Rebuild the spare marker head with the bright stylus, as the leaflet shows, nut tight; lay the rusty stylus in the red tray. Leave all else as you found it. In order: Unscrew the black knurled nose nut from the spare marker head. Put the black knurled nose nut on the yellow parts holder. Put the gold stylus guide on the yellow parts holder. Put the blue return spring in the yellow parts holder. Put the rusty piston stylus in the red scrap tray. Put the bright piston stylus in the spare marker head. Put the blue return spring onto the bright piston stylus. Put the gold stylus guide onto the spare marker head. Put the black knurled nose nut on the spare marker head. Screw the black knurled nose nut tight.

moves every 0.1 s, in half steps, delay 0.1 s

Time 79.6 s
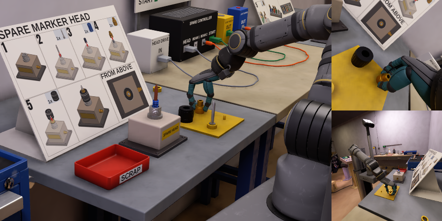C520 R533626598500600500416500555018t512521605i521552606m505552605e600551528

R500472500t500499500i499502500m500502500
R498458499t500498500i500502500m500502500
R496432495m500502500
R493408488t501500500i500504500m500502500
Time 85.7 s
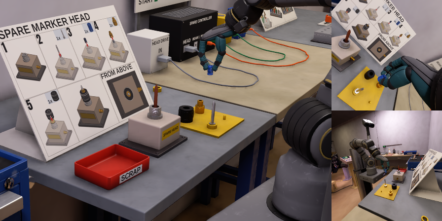C520 R538593578500600500416500554007t512530604i520550605m505549606e606536502

R559598552
R543598537
R526592522
R512572510
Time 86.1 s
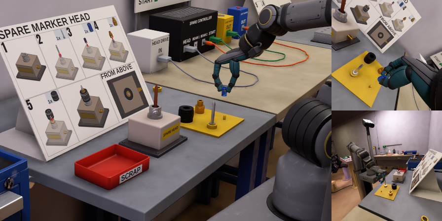C520 R548610587500600500416500554007t512529604i520550605m505549605e611543510

R502554504
R499534502
R500522500
R500512500
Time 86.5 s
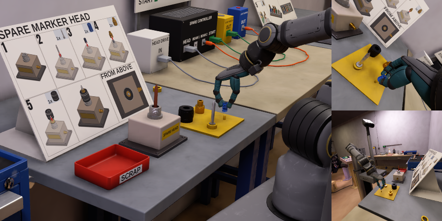C520 R549619587500600500416500554007t512529604i520550605m505549605e612546514

hold
hold
hold
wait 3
Rt500507498i499496498
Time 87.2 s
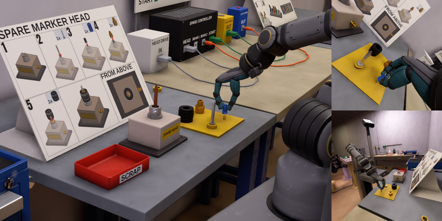C520 R549620587500600500416500555007t512529604i520550605m505549605e612546514

hold
R497500501
Rt500506499i500497499m500496499
Rt500505499m500497499
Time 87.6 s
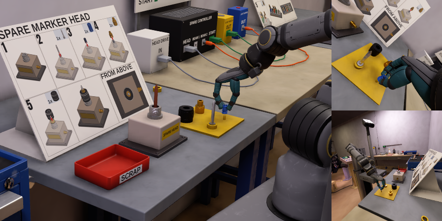C520 R549620587500600500416500555007t512529605i519550605m505549605e612546514

hold
Ri500498500
Rt500506498
hold
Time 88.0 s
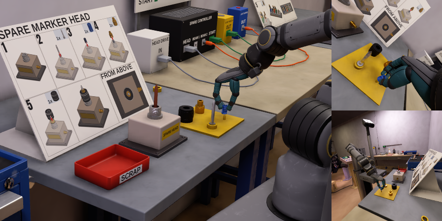C520 R548620587500600500416500555008t512529605i520550605m505549606e612546514

R502502501
R503504502
R503510502
R501514503
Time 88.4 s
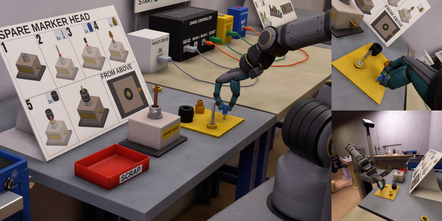C520 R549621587500600500416500555008t512529605i520550605m505549606e612547514

R499516502i499497499m500496499
R499514502t501506499
R500512500
R500510500
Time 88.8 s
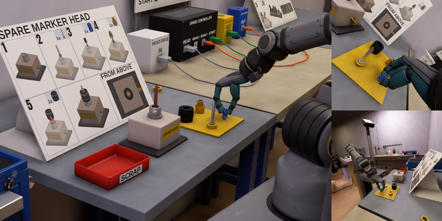C520 R549624588500600500416500555008t512529605i520550605m505549606e613548515

hold
hold
hold
R499500502t500504499i500499499m500498499
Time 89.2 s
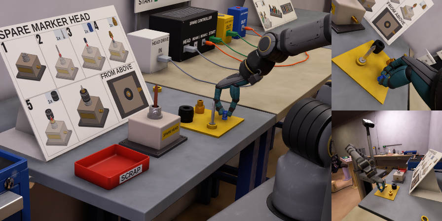C520 R549625587500600500416500554008t513529605i520549605m505549606e613548515

R499498502t499500500i500499500m500499500
R499494502t500499500i500501500m500501500
R497490501t500498500i500502500m500502500
R498484499t500498500i500503500m500503500
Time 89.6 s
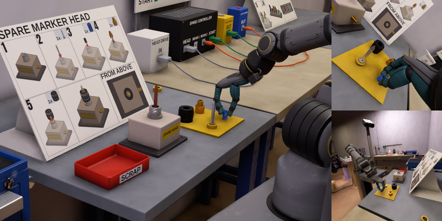C520 R549624588500600500416500554010t513527605i520550605m505549606e613548515

R500476500t500497500i500504500m500503500
R500468500t500493499i500508500m500508499
R499462502t500494499i500505500
R497472501t500496499m500505499
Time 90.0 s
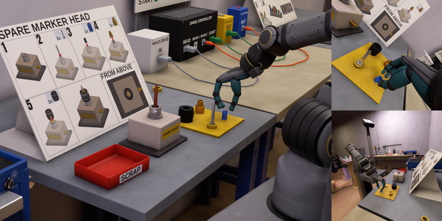C520 R549620588500600500416500554020t513523605i520556605m505555606e612547514

Rt500499500
hold
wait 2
Rt500497500i499505501m500497498
Rt500488501i498515502m499486489
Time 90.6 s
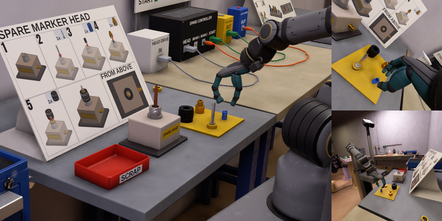C520 R549617588500600500416500555024t512521605i520557605m505558605e612546513

Rt500477501i496525501m499481475
Rt500473499i495526498m499483465
Rt500479497i494518496m500492472
Rm501499483
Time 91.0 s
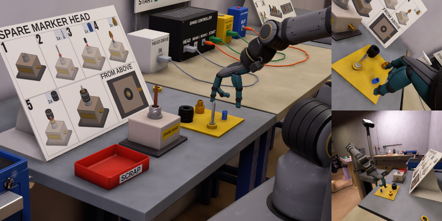C520 R549617588500600500416500555046t512501606i517581607m504539582e612546513

Rm501499492
Rm501499495
hold
R500488500t501508500i500494500
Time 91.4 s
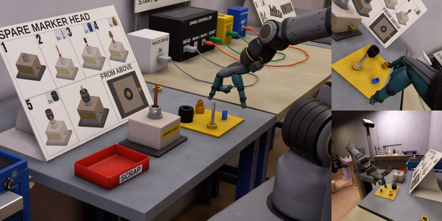C520 R549617588500600500416500555059t512490603i513587605m505537564e612546513

R500470500t501513496i500489493
R497440498t500516489i500488491
R488410492t500513488i500489487
R473392480t500511490i501490491
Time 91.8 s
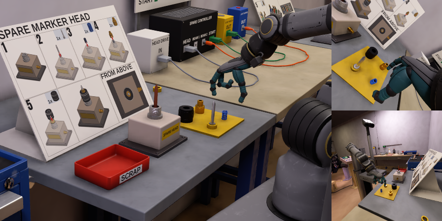C520 R549612587500600500416500555041t513502600i513575600m506536562e612545511

R453390462t501511495i501489495
R433400445t501510498i501490498e471466460
R419414434t501511500i501489500
R410428425t501509500i501495500
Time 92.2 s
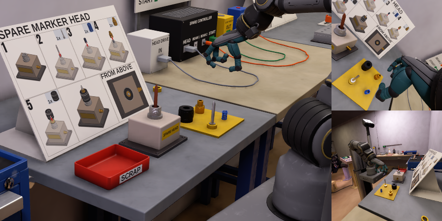C520 R542594582500600501416500555021t514516591i514563591m506536562e608538504

R403442421i501495500
R399454416i500497500
R398464415t499494499i500497499
R396476414t499496500i500498500
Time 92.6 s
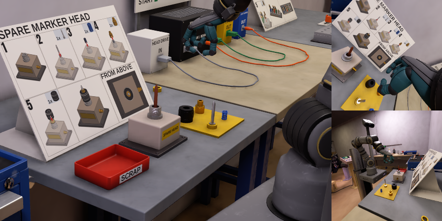C520 R526582568500600501416500555009t515524591i515556591m506536562e601533497

R396492414t500501500
R408524424t500502500i500498500
R433566445t500501500i500500501e464490496
R462594471t500500499i500499500
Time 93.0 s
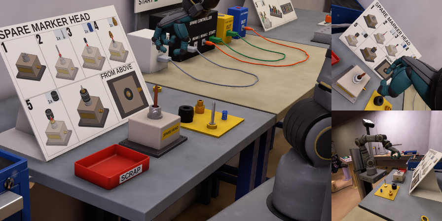C520 R508580553500600501416500555010t514523591i515554591m506536562e593530493

R484598487t500503499i500498499m500500499
R497580498t501502500i500500499m499500500
R500558500i500501500
R501538503m500500501
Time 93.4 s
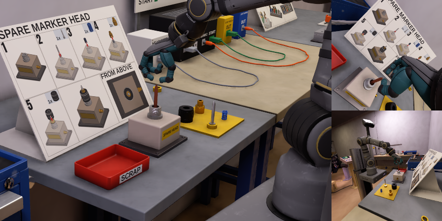C520 R503596549500600500416500555007t514524590i515552591m505536562e588528493

R499524502
R501516503
hold
hold
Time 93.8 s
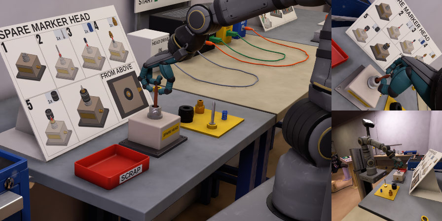C520 R503602549500600500416500555008t515525590i515554591m505536562e585528493

hold
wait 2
Rt500505500i501495500
hold
hold
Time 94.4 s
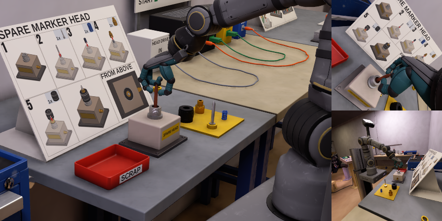C520 R503602549500600500416500555005t515526591i515552592m505536563e585528493

Ri500495500
Ri500495500
Rt499502500i500495500
Rt500500499i500499499
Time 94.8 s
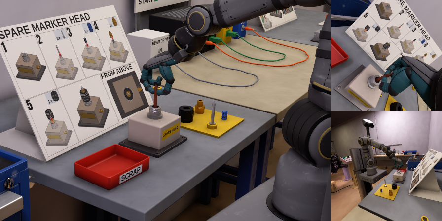C520 R503602549500600500416500555000t515529591i515547592m505536563e585528493

Rt500502498i500498498m500500498
R500498500m500500497
R500494500t501505498i501496498
R500486500m500500497
